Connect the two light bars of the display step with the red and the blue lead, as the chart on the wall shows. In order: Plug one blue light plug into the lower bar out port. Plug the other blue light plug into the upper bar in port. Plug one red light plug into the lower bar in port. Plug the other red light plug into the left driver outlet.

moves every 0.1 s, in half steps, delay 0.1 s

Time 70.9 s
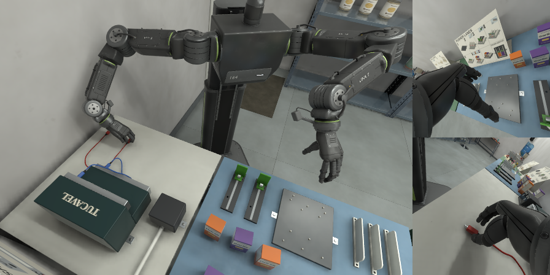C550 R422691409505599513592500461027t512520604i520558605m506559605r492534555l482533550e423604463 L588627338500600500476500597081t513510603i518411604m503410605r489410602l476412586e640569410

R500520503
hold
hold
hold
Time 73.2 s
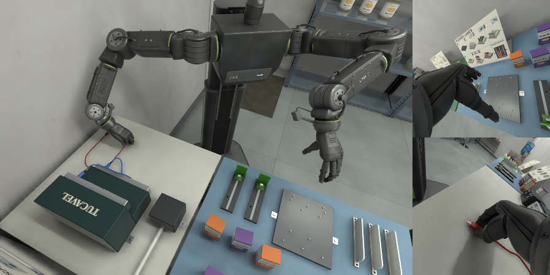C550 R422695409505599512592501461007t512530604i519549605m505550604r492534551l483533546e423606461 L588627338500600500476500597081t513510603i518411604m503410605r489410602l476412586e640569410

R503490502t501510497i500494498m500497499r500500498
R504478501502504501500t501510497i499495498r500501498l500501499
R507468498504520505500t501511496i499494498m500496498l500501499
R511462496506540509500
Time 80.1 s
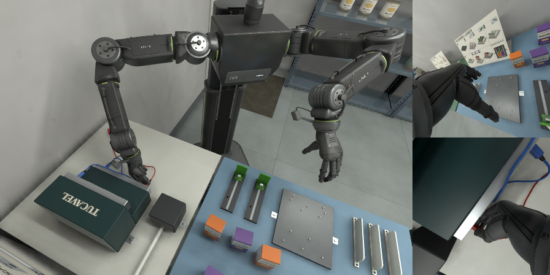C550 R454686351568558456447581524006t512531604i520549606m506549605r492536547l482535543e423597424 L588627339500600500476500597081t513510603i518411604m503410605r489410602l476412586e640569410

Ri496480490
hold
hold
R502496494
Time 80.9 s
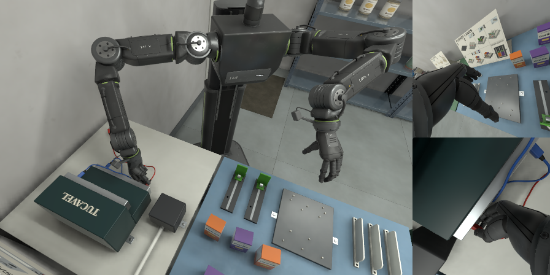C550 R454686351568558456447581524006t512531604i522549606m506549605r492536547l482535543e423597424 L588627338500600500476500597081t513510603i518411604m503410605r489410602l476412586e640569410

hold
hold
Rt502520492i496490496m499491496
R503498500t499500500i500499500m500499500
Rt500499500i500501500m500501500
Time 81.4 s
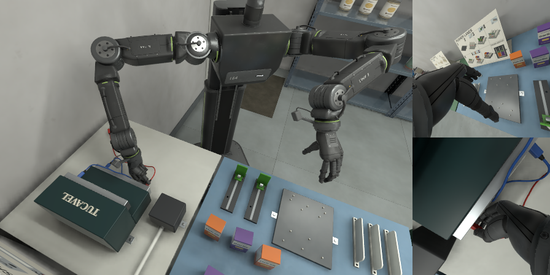C550 R454686352568558455447581524007t513531604i522550606m506550605r492536547l482535543e423597424 L588627338500600500476500597081t513510603i518411604m503410605r489410602l476412586e640569410

R503498500t500498500i501501500m500501500
Ri500502499m500502499
R502496501t500498500i500502500m500502500
R494490508t500492500i500508499m500508500r500500501l500499502
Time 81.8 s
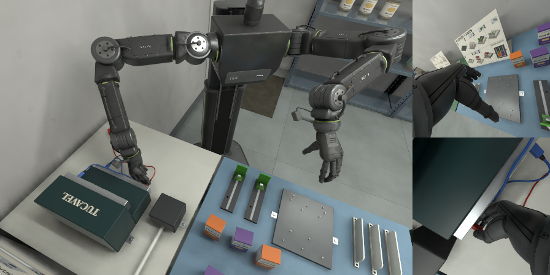C550 R454686351568558455447581524011t512528604i523552606m506552605r492536547l482535543e423597424 L588627338500600500476500597081t513510603i518411604m503410605r489410602l476412586e640569410

R485480517t500492500i500509499m499509500r500497503
R480460527i497508499m499506500r500498505l500498505
R476444539500498503500i497503500m499501500r500499503l500499502
R473436560504490508500i498499500r500500502
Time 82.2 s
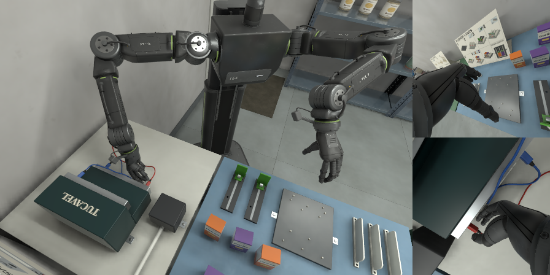C550 R452682354568558455447581523028t512521604i521561605m505560605r492534551l482533546e422594427 L588627338500600500476500597081t513510603i518411604m503410605r489410602l476412586e640569410

R468438581509480514500r500500502l501500501e495450571
R457450595513472522500i500498500e499450572
R444462600515468526500e504450565
R431474600517464530500r500500502l500500501
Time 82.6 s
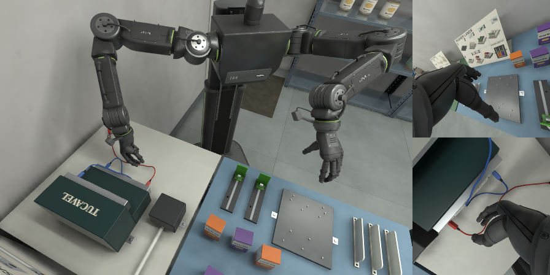C550 R445672368566567466436574521027t512520604i520559605m505559605r492534553l482533548e421584439 L588627338500600500476500597081t513510603i518411604m503410605r489410602l476412586e640569410

R422480599518460533500l500500501
R417486598517458537500l500500501
R415490599516458539500r500500501l500500501
R416494597515458541500l500500501
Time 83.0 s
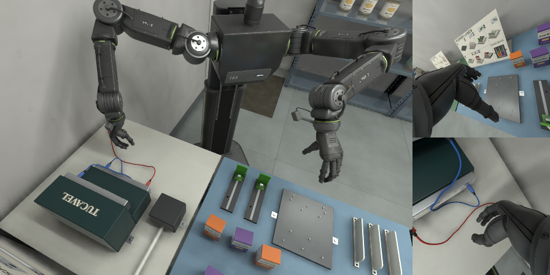C550 R431670386556582488419557510026t512520604i520559605m505559605r492534555l482533549e423575449 L588627338500600500476500597081t513510603i518411604m503410605r489410602l476412586e640569410

R417500595513458542500
R419506592511460543500e517466527
R420510588509460542500e515476526
R424516583506462542500e510488527
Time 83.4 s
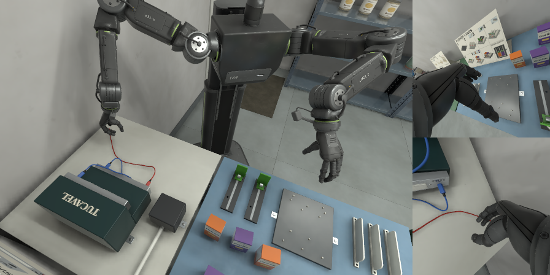C550 R415670403534594506407535491026t512520604i520559605m505559605r492534556l482533550e427567454 L588627338500600500476500597081t513510603i518411604m503410605r489410602l476412586e640569410

R429522579505464541500e504502528
R437530572501468538500
R444538563499472534500
R457548548499476529500
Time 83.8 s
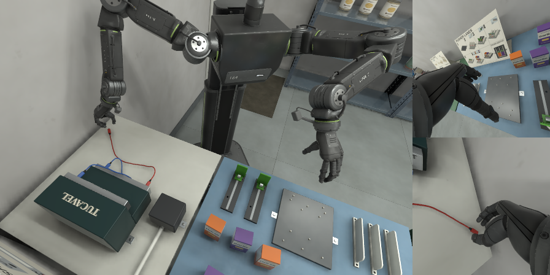C550 R402675417509599514405513471026t512520604i520559605m505559605r492534556l482533550e428566460 L588627338500600500476500597081t513510603i518411604m503410605r489410602l476412586e640569410

R472554534498482523500
R486540519499488514500
hold
R499504504
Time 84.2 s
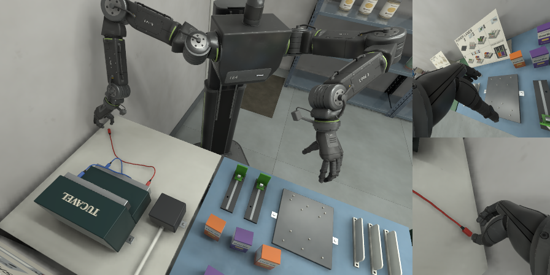C550 R396683423495599513408501461026t512520604i520559605m505559605r492534556l482533550e426574464 L588627338500600500476500597081t513510603i518411604m503410605r489410602l476412586e640569410

hold
hold
R499526502499502502500
R499550502
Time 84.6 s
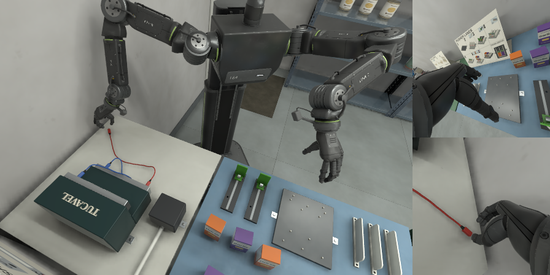C550 R396683423495599513408500461026t512520604i520559605m505559605r492534556l482533550e426575464 L588627338500600500476500597081t513510603i518411604m503410605r489410602l476412586e640569410

R499558502
R500548503
R502532501
R503518502
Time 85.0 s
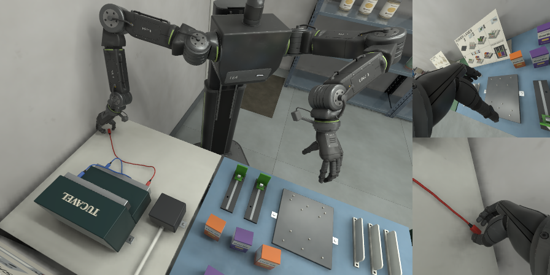C550 R396693423494599513408500462026t512520604i520559605m505559605r492534556l482533550e423582461 L588627338500600500476500597081t513510603i518411604m503410605r489410602l476412586e640569410

R502508501
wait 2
Ri500500501
hold
Rt500502500i500499500m500498500
Rt500507500i500495500m500492500
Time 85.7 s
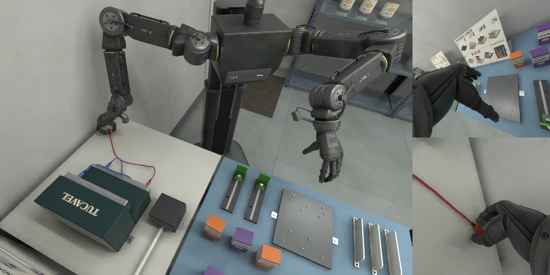C550 R396695423494599513408499462026t512520604i520558605m505559605r492534556l482533550e423584460 L588627338500600500476500597081t513510603i518411604m503410605r489410602l476412586e640569410

Rt500509500m500495500
R502500504t500504500m500495500
Rt500503500i500494500m500496500
Rt500502500i500493499
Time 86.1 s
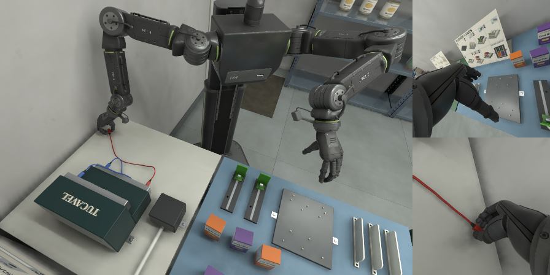C550 R395694423494599513408499462015t512527604i520556606m505553605r492534556l482533550e423584460 L588627338500600500476500597081t513510603i518411604m503410605r489410602l476412586e640569410

Rt500499500i500497499m501500500
Rt502514495i499491497m500493497r500500499l500500499
Rt504527488i498487495m499487493r500500497l500500498
Rt505533482i497483493m499483491l501500498
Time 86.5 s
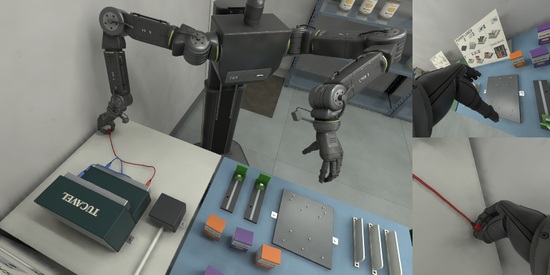C550 R396695423494599513408499462008t513530603i520551605m505550605r492534555l482533549e423584460 L588627338500600500476500597081t513510603i518411604m503410605r489410602l476412586e640569410

Rt504530483l501500498
Rt504529484r500500498l501501498
Rt502522490i500486495m504490495r500500498
Rt499517493i501488496m504493497r500500498l500500498
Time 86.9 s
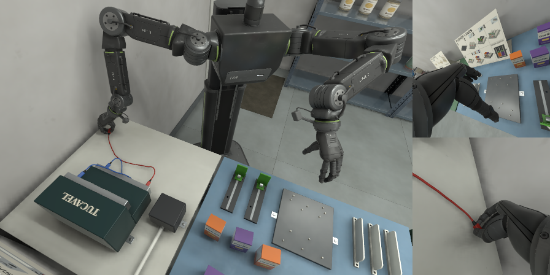C550 R396695423494599513408500462005t514532603i517552605m500547604r492534552l483534547e423584460 L588627338500600500476500597081t513510603i518411604m503410605r489410602l476412586e640569410

Rt498516493i500489496r500500498l500500498
Ri499491497m501492496r500500498
R503496500t499516493m501492496r500500498l500500498
R508480499t498510496i499495498m501495497r500501498
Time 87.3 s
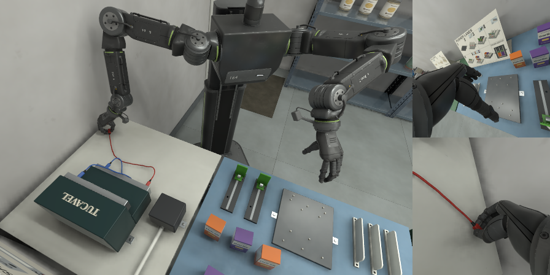C550 R396695423494599513408500462007t513530604i520550605m505549605r492534550l482534544e423584460 L588627338500600500476500597081t513510603i518411604m503410605r489410602l476412586e640569410

R518462493500496500500t498510497l500501499
R535452486499482502500t499510497
R552450476499466502500t501514495i499494498m499492497r499501499
R571456465496454502500t502519492i499493498m499490496
